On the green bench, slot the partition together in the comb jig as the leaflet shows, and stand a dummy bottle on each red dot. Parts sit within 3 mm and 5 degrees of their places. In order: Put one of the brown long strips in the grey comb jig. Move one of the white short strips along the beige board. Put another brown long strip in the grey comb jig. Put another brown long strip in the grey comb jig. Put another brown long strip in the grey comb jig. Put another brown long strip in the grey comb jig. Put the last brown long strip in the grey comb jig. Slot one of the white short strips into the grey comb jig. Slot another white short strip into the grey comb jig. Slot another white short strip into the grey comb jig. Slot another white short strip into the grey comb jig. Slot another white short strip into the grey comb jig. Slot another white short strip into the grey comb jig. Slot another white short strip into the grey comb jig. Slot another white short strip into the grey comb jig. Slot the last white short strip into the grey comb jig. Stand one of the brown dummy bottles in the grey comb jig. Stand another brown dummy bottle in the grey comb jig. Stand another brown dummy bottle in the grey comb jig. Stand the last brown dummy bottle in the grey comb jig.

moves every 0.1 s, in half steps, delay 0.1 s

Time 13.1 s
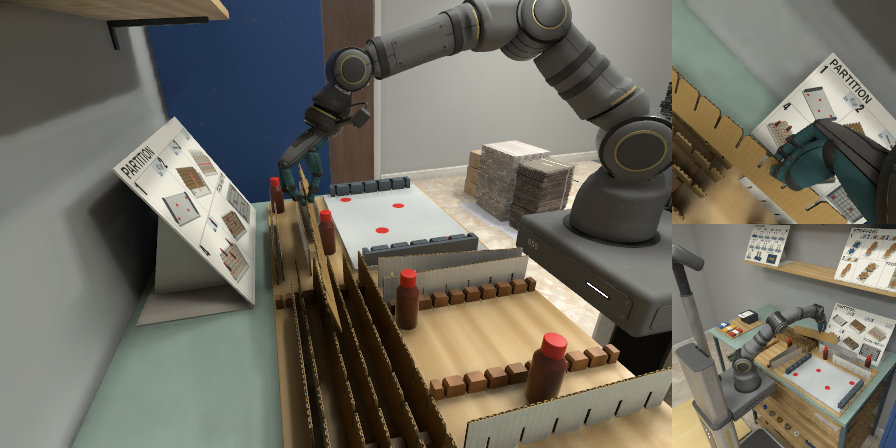C526 R486559396510599496403509477000t513533603i518544605m504543603e583497423

R527500622i498498500
R529500621499500503500i498496499m499501501
R529498621497500504500i499492497m499498499
R530498623498500505500i500488495m500496498
R530500623i500487494m501494496
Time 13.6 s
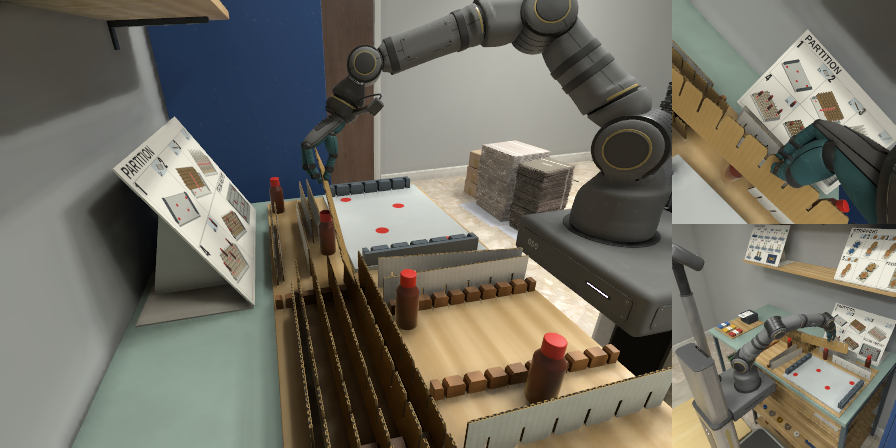C526 R493559426506600495403505476000t513536603i516547606m503546605e592496434

R529500621500498504500e528522553
R528504619500498504500
R524520606i501498499m500499500
R519540586499500503500i502497499m500498500
R512552554i502495498
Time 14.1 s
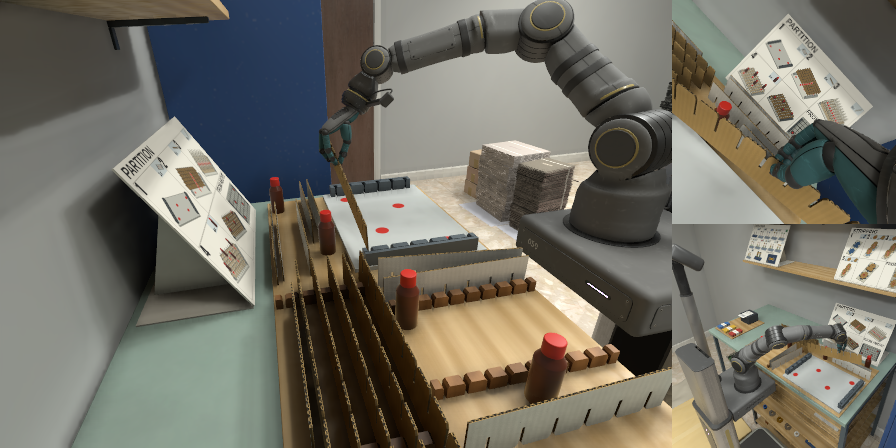C526 R500560453502600495403501475000t513534603i517545605m504545604e598501445

R507550528i501492497m500496499
R502532508i499490496m500494497
Ri497488495m501492496
R499502498
hold
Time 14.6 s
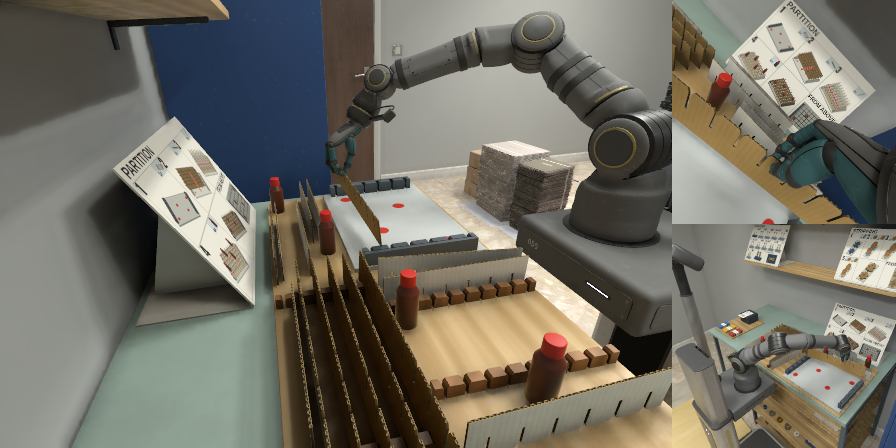C526 R501568461502600494403501475000t514534603i520544605m503545605e598505450

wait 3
R499500498
hold
hold
R499500498
hold
hold
R499486498
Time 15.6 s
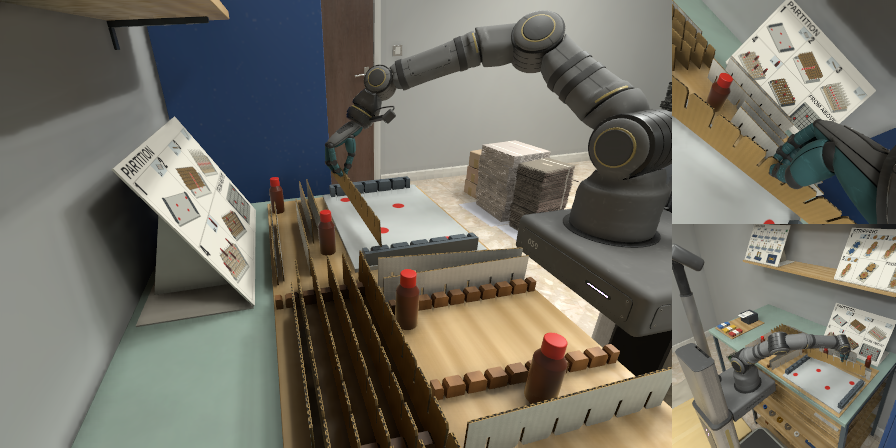C526 R501569460502600494403501475000t514533604i519543604m505544604e598505450

R500470500
R500456500
R500456500498500501500
R500470500492504506500
R502488504486510513500
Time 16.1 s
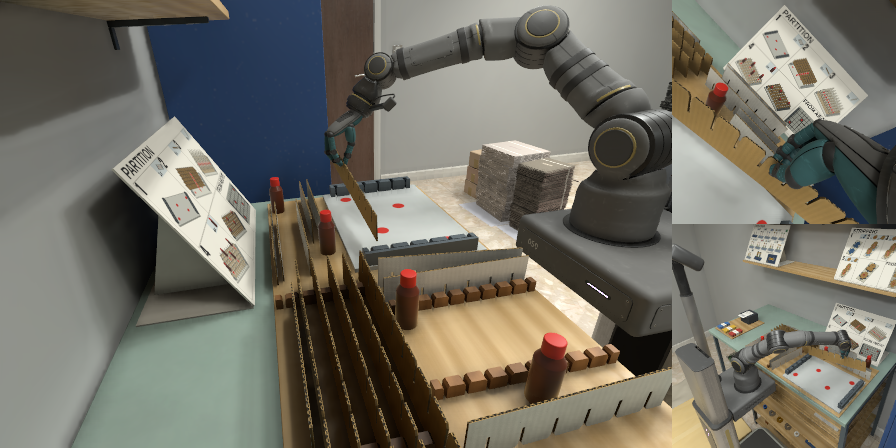C526 R501561460501600494403500475000t514533604i519544604m505544604e599503448

R503506505485512514500
R504514503485510511500
hold
R500506500495502504500
hold
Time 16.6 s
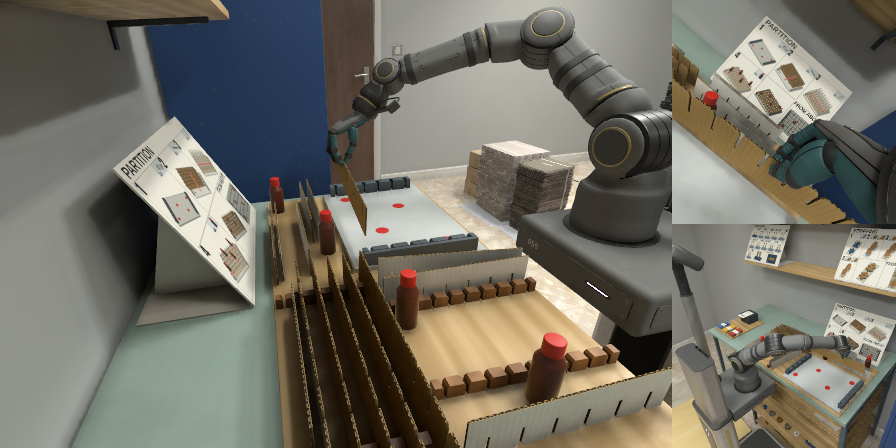C526 R502562461493599485402490482000t514533604i519544604m505544604e603503451

hold
hold
R499508498501498497500
R498518496502496495500
R498526496503496492500
R499524498503496492500
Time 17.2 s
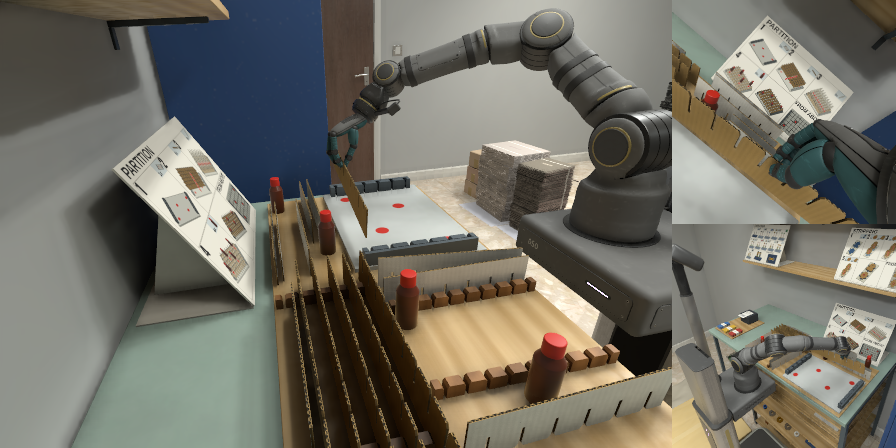C526 R502564460493599484402490481000t514533604i519544604m505544604e603504452

R499516498
hold
hold
hold
R498506501501498502500
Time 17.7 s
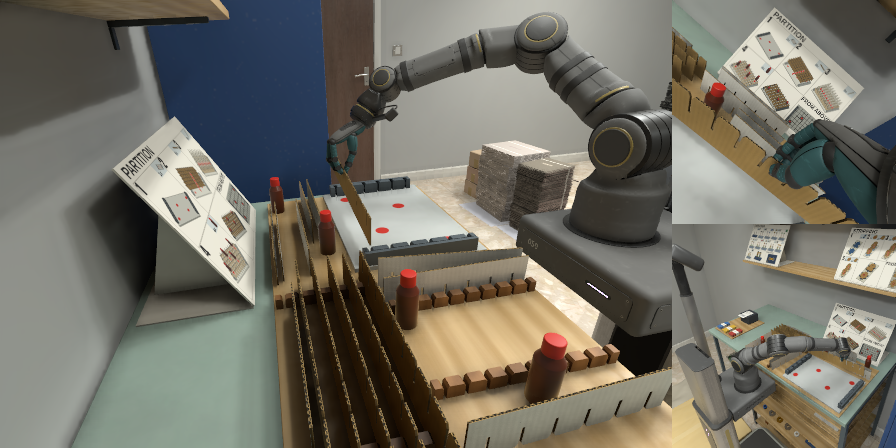C526 R502567460497599486402494480000t514533604i519544604m505544604e601505452

R498512501
R498516501
R499516498
R499520498
R499526498
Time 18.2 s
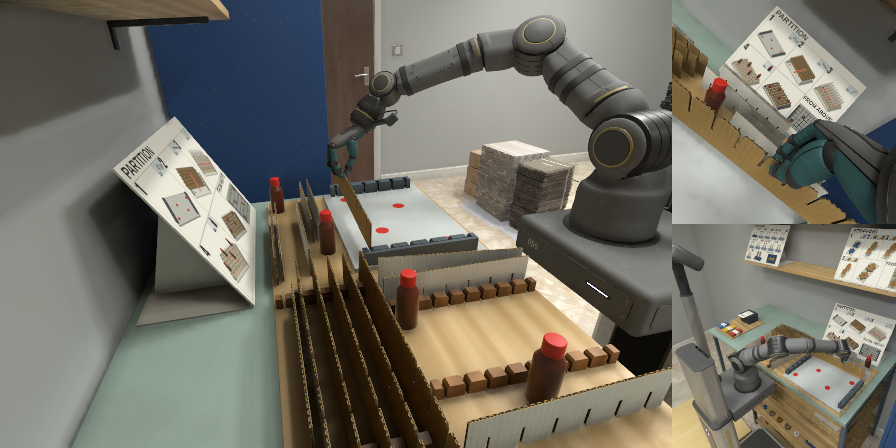C526 R501570460496599486403493479000t514533604i519544604m505544604e600507453

R500532500
R500532500
R501522497
R500510496
R499502494
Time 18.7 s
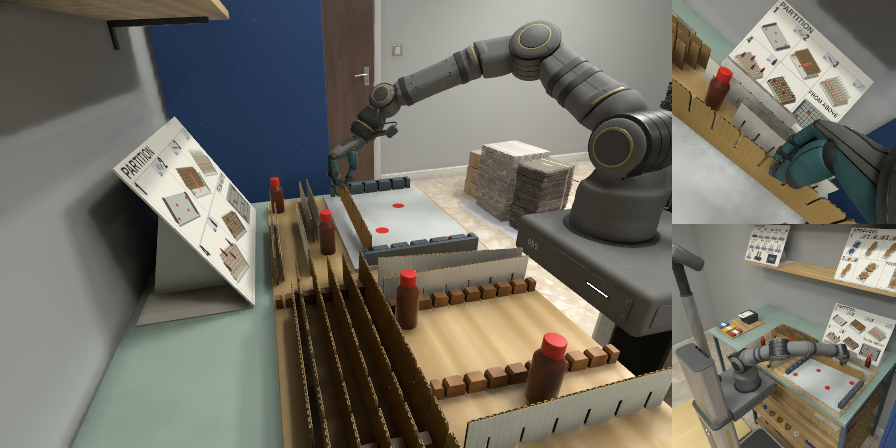C526 R502576460496599486403493479000t514533604i519544604m505544604e600509454

R499498494
R500498496
hold
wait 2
R499500498499500498500
R501500497
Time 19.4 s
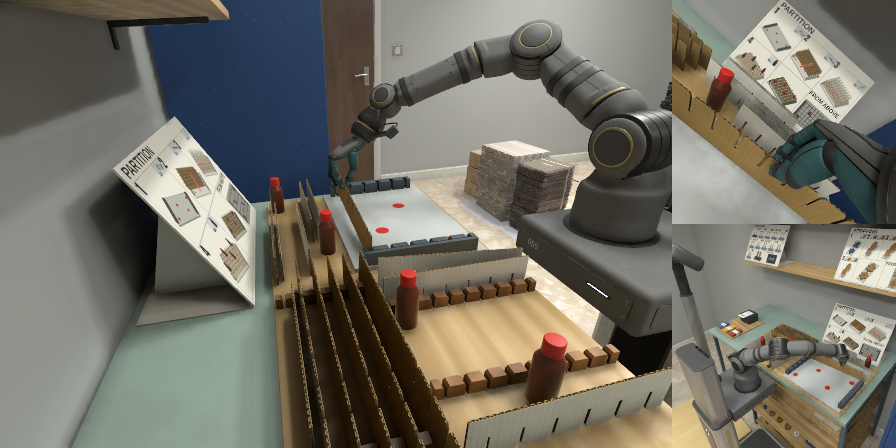C526 R502576459496599486403493479000t514533604i519544604m505544604e600508454

R501504497
R501506497
R499510498
R499512498
R498516501
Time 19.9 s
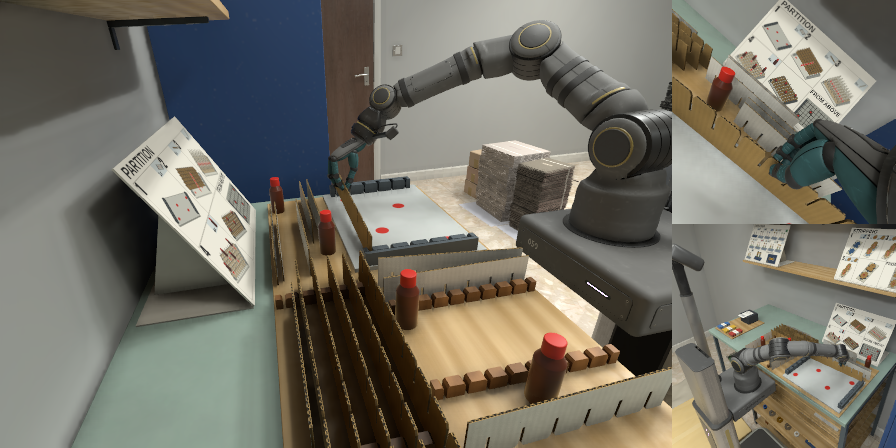C526 R502577459497599486402494479000t513533604i518543604m505544604e600509454

R499518503
R497518504
R499516503
R499510503
hold
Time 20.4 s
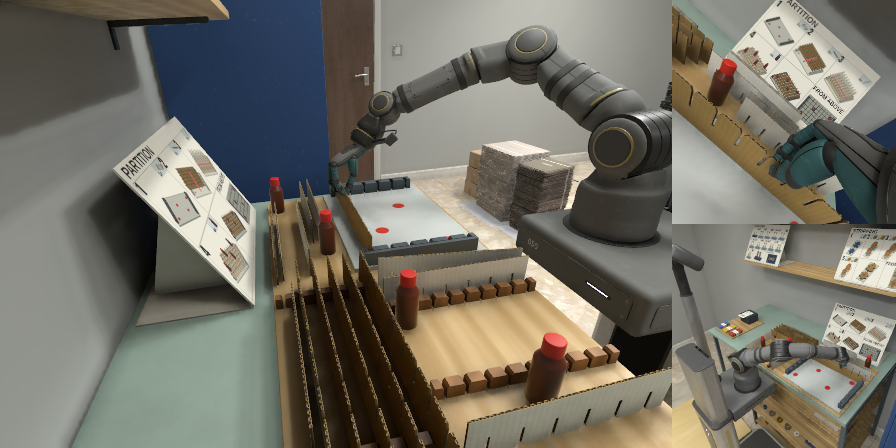C526 R502581460497599485402494479000t514533604i518543604m505544604e599511455

hold
hold
Rt501506498i499500500m499500500
Rt499500500i500499500m500499500
Rt500499500i500501500m500501500
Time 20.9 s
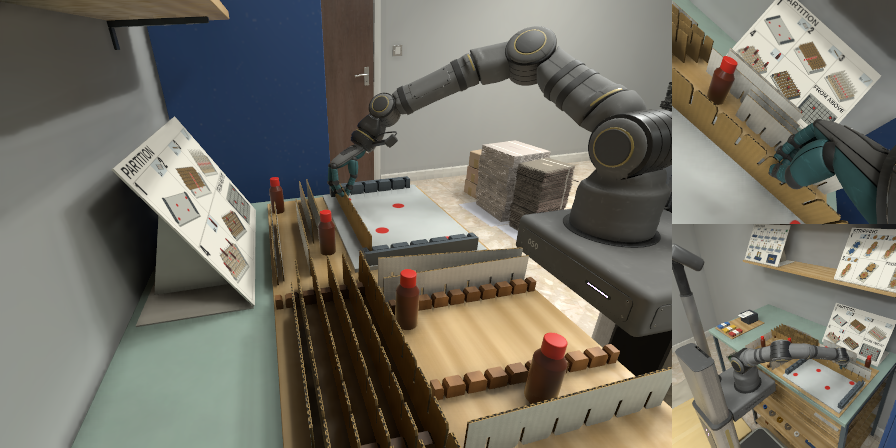C526 R502582460497599485402494479000t514533604i518545605m504545605e599511455

Rt500498500i500501499m500501499
R500492500t500498500i500502500m500502500
R499480498t500497500i500503500m501503500
R497450488
R495426471i500503500m500504500
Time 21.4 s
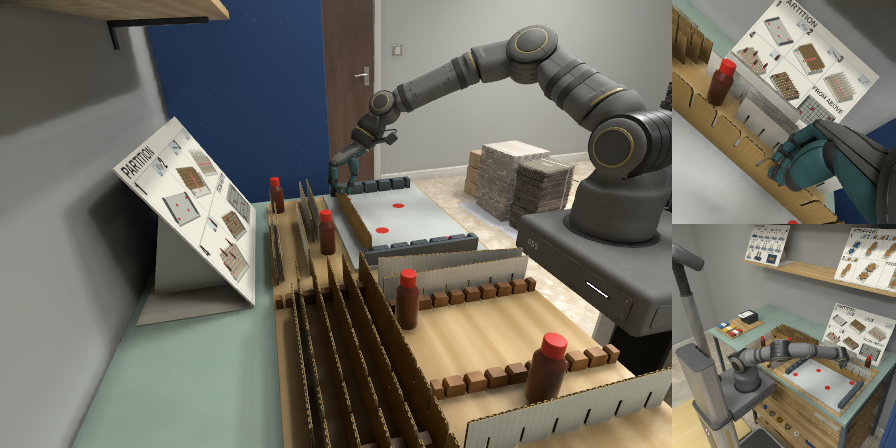C526 R502580460497599485402494479006t513529604i518547605m505547605e599511455

R490426436503500496500i500503500e503452465
R485446403505500496500m499503500
R482474380506498495500t499499501i499502501
R481492372506498495500
R482502369506498495500
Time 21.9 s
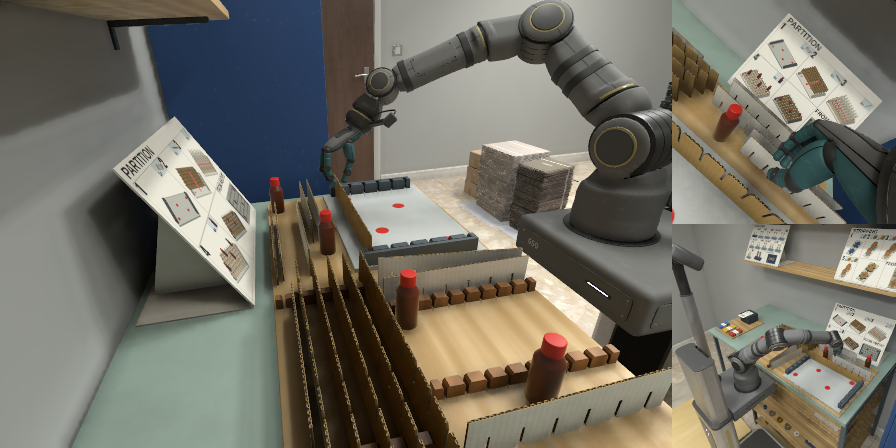C526 R499568442499599488402497478011t513527605i518551605m504551605e599501447

R482506369504500494500m499500501
R482508369504500494500
R482508369505500496500
R482506369506498495500
R479504368506498495500
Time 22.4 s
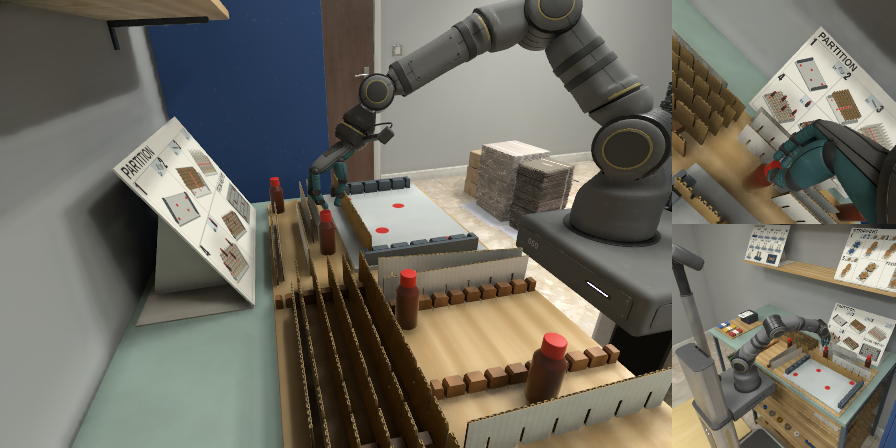C526 R495569413504600492403502478012t512527605i517551606m503551606e591494432

R480506370506498495500
R480506370505500496500
R482506369505500496500
R482506369505498496500
R482508369506498495500
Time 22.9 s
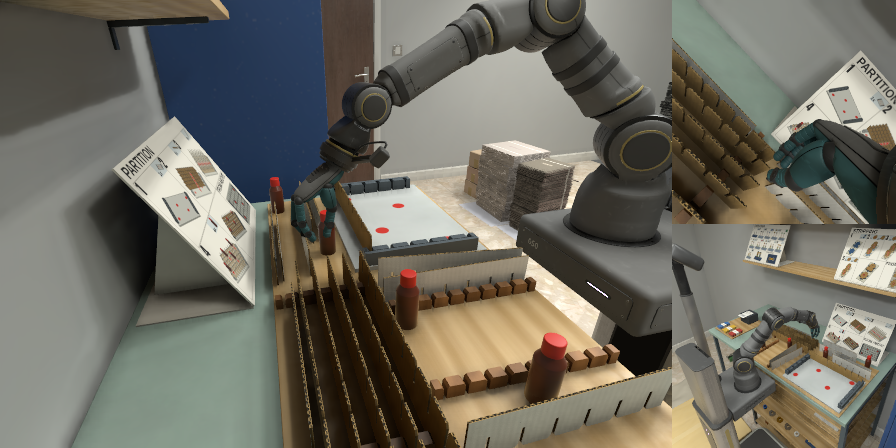C526 R491570386508600496403507477012t512527605i517551606m503551606e583495415

R482506369507498497500
R482506369505500497500
R483506371505500497500
R481508372505500496500
R482510378505498496500
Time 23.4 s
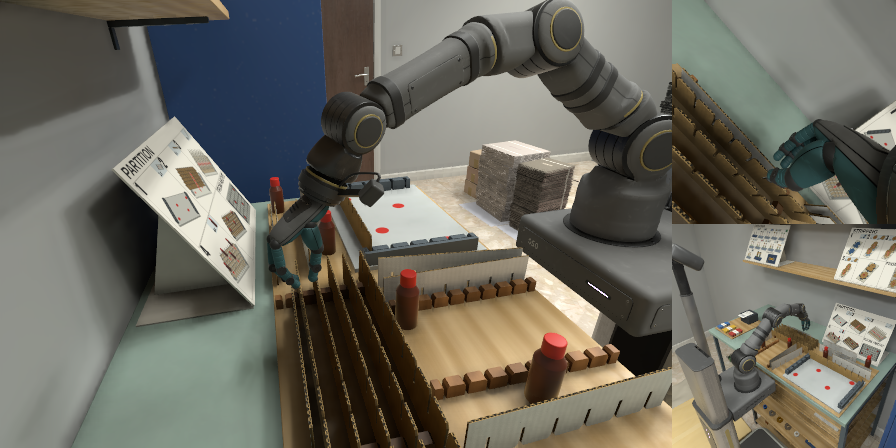C526 R486572354512599501404512477012t512527605i517551606m503551606e574503398

R487518409
R493522444502500499500
R498518477
R499508494500500500500
hold
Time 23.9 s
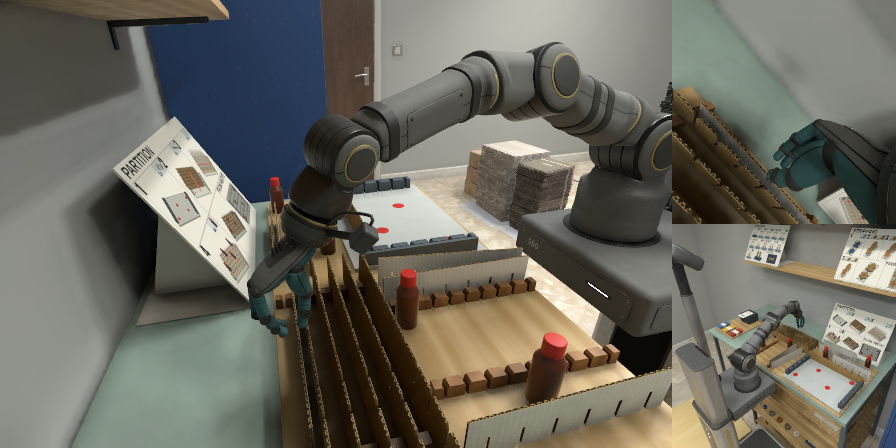C526 R484576338515599504404515477012t512527605i517551606m503551606e569516385

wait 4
R499498503
hold
hold
hold
Rt500503500i500498500m500498500
hold
hold
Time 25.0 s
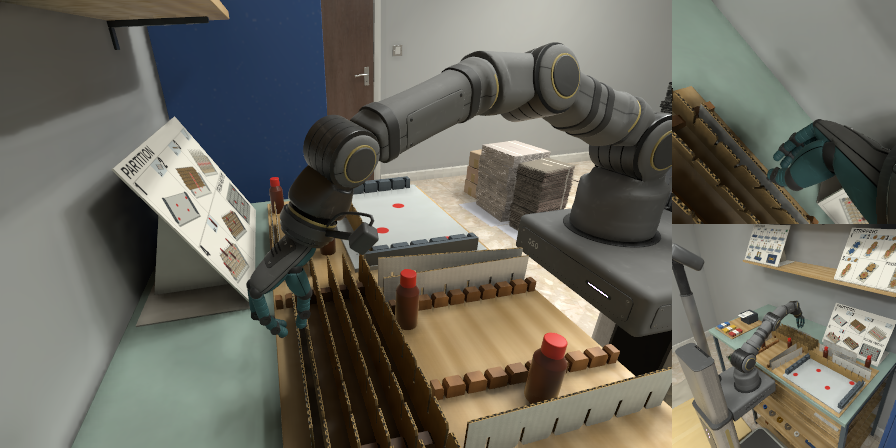C526 R484576338515599504404515477010t513528605i517550606m503550606e569516385

hold
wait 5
R501510502
R502522504
R502526504
R501520502
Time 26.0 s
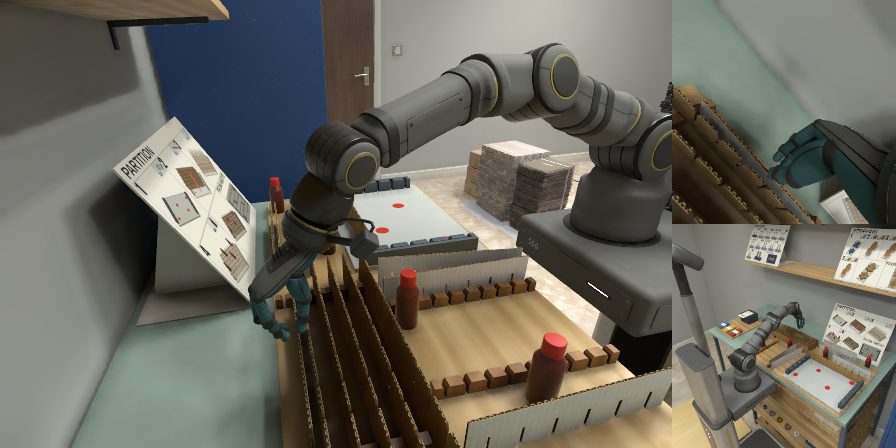C526 R484579338515599504404515477007t513530605i517549606m503549606e569516385

R500514500
R498508501
R496504502
R494500501t500500499
R493500499
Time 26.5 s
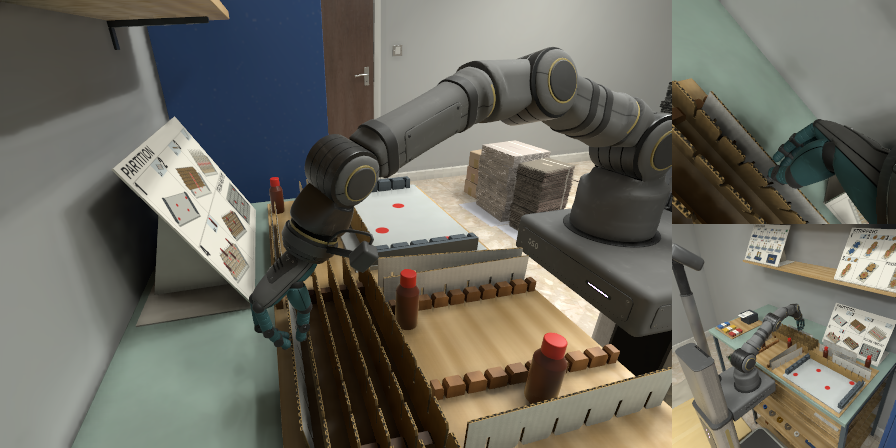C526 R484581338515599504404515477007t513530605i517549606m503549606e568517385

R493500499
R496506500
R498510501
R501514502
R501516502
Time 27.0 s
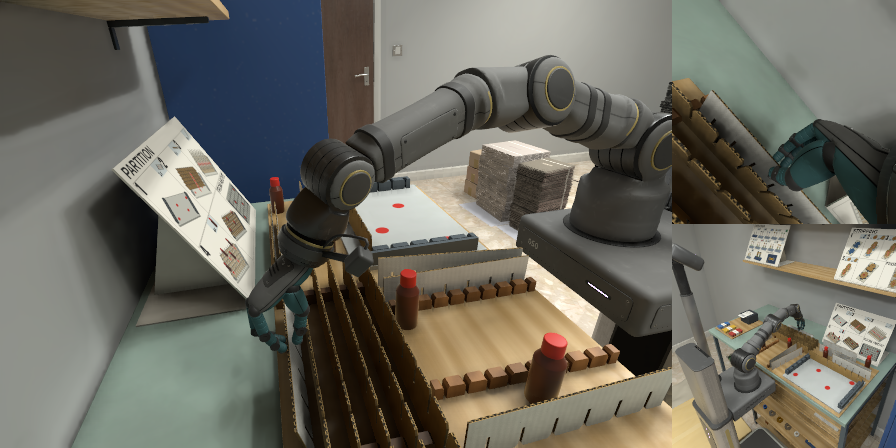C526 R483583337515599503404515477007t513530604i517549606m503549606e567520384

R501512502
hold
hold
hold
Rt501505500i500494499m500494498
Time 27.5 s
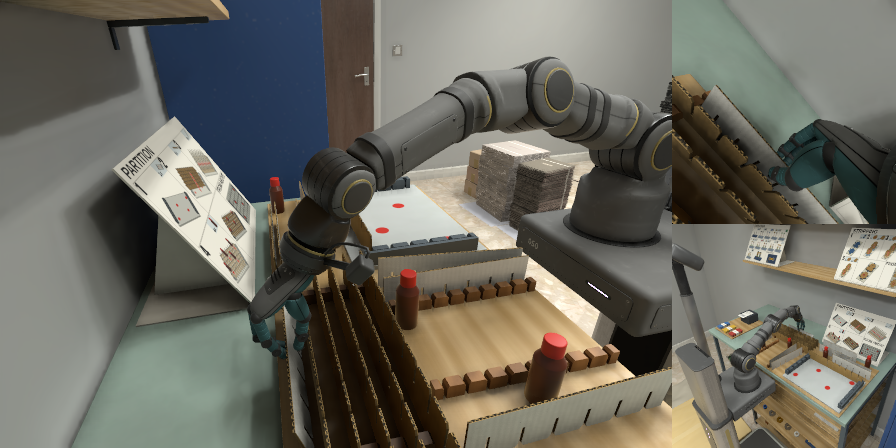C526 R483585337515599504404515477007t513530604i517549606m503549606e567520384

hold
hold
Rt500504499i500496498m501498499
Rt500506499i500495498m501497499
Rt500508498i500494497m501496499
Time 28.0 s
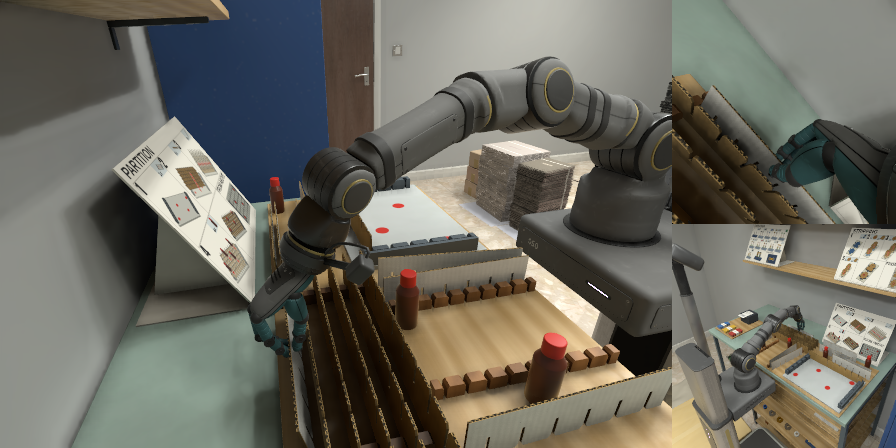C526 R483585337515599504404515477000t513532605i518545605m504545604e567520384

Rt501510497i500493497m501496498
Rt501511496i499493497m500496498
Rt501513494i499492497m500496497
hold
hold
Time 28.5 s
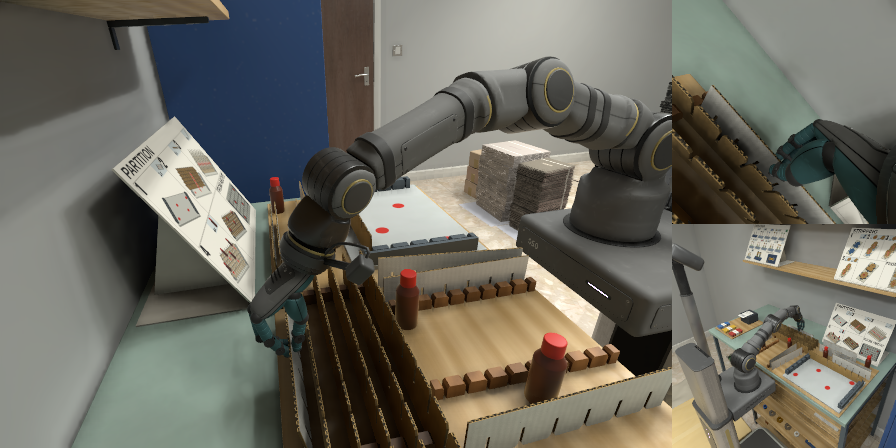C526 R483585337515599504404515477000t513533604i518544605m504544604e567520384

hold
R499480503
R499456503
R499426503
R501406502
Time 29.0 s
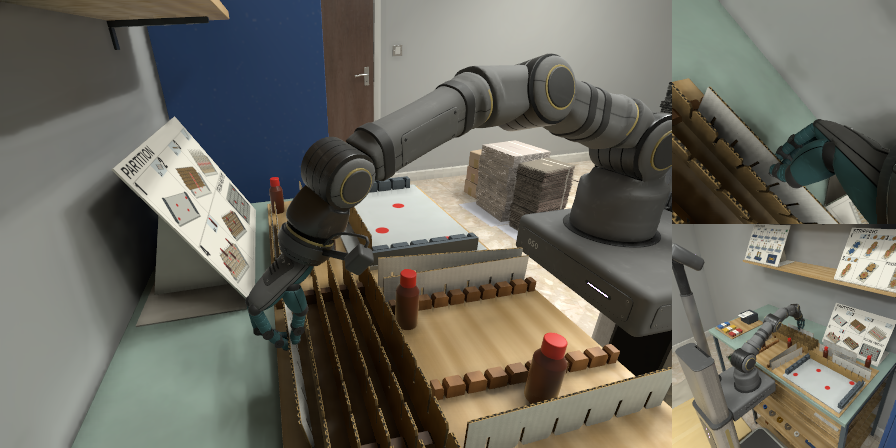C526 R483580338515599504404515477000t513533604i518544605m504544604e567519384

R503396501
R505392502
R518402505500504500500
R533416509501510502500e525446515
R545442512501522502500
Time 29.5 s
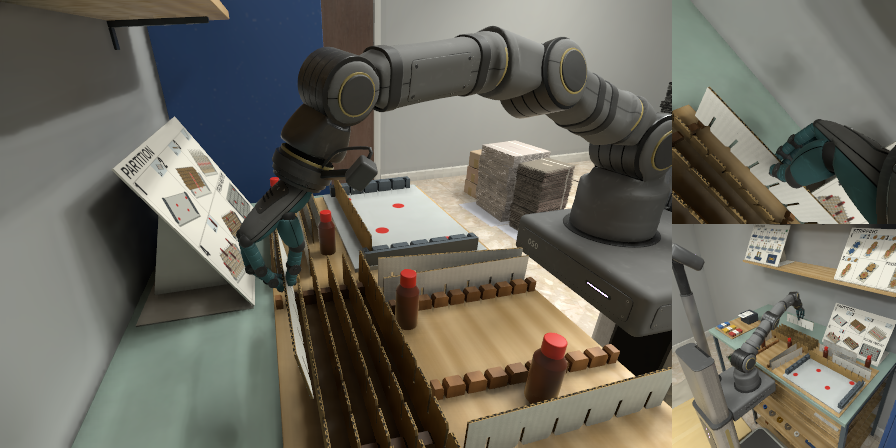C526 R484558338514599503404515478000t513533604i518544605m504544604e570515383

R551468513501534502500
R558490514502542504500
R565504515502544504500
R570510517502544504500
R571514519502544504500
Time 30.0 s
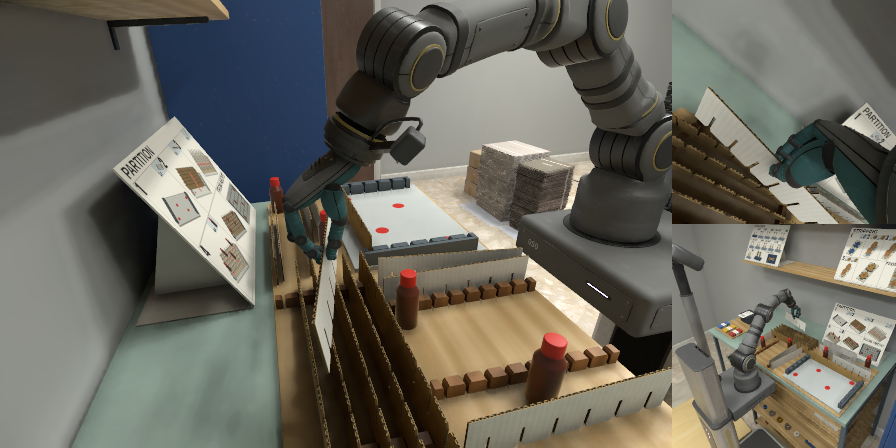C526 R495553340512599501401512502000t513533604i518544605m504544604e581499387

R573516518502546504500
R573516518502546504500
R575516517502544504500
R573516518502544504500
R573516518502544504500
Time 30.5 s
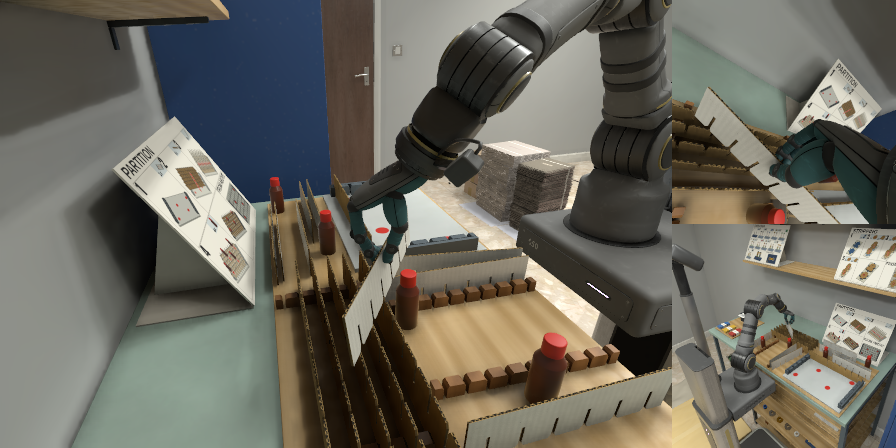C526 R514557344508600497408508539000t513533604i518544605m504544604e593490386

R573516518501546502500
R574516516503546501500
R574516516504544500500
R574516516505544502500
R572516516505544502500
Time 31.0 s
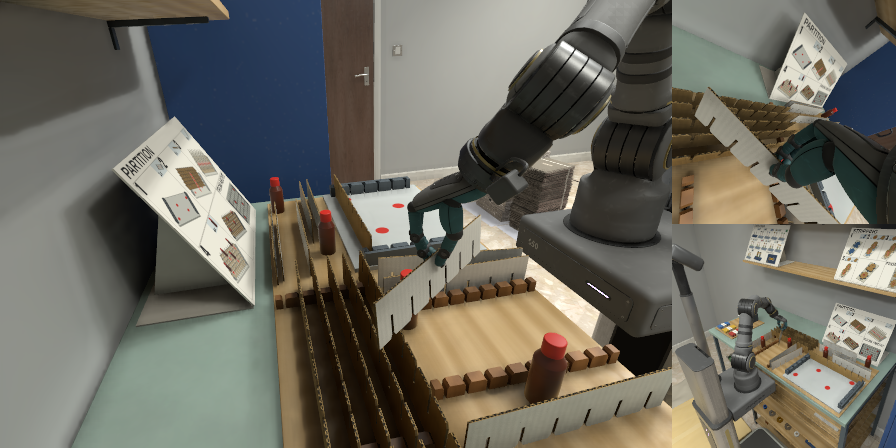C526 R531561347505600497427505568000t513533604i518544605m504544604e601486386

R572516516503544501500
R572518516504544500500
R572516516504546500500
R571518515504546500500
R567524515503544501500
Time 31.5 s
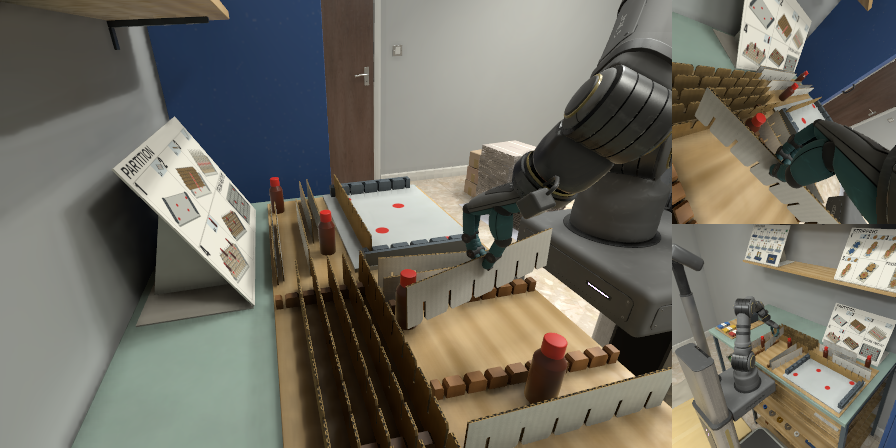C526 R547565351502600499455502589000t513533604i518544605m504544604e605485385

R557530513503538501500
R540538510502526499500
R522540505
R508530503
hold
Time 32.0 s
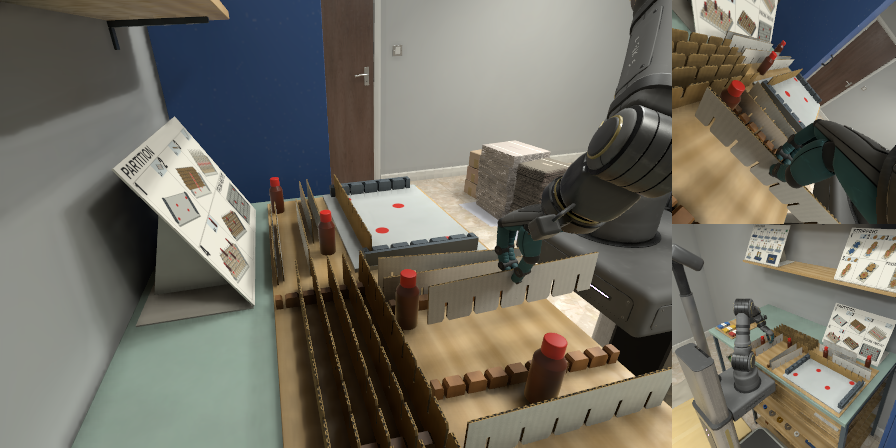C526 R557572353501600500476500597000t513533604i518544605m504544604e605485383

hold
hold
R499506503501502502500
R498512501502504504500
R500520500503504505500
R500524500503504505500
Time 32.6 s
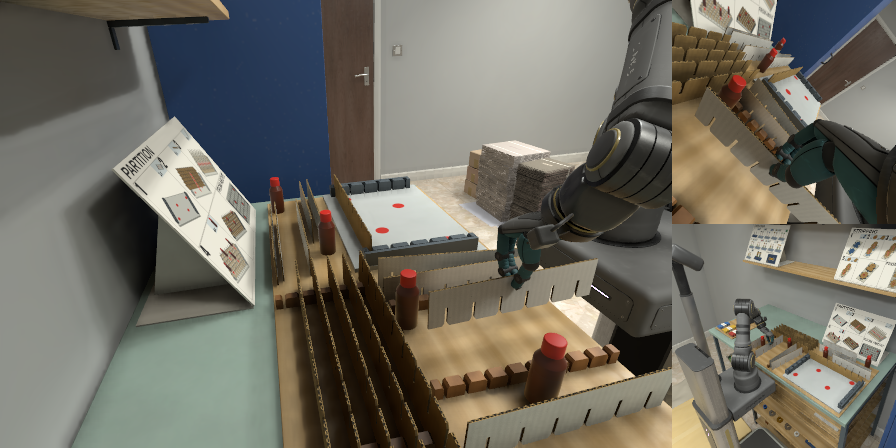C526 R558574353500600501477500597000t513533604i518544605m504544604e604486382

R499530503
R499532503
R498530501
R498528501e483510493
R498524501
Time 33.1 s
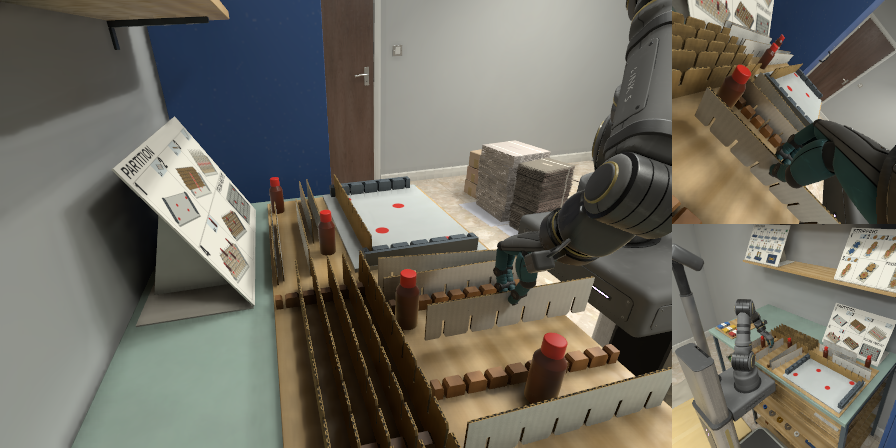C526 R558580353498600502479498598000t513533604i518544605m504544604e602488379

R499520503
R499512503
hold
hold
hold
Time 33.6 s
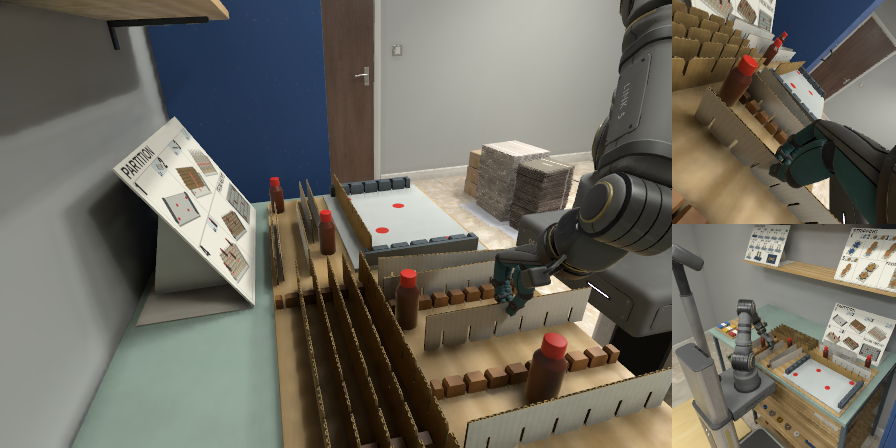C526 R557585353498600502479498598000t513533604i518544604m504544603e600489378

Rt499501500i499500500m499500500
Ri499500500m499500500
Rt500500499i500501500m500501500
Rt500500499i501501500
R500494500t500499500i501502500m501502500
R498482501t500498500i500502500m501502500
R498454501t500497500i500503500m500503500
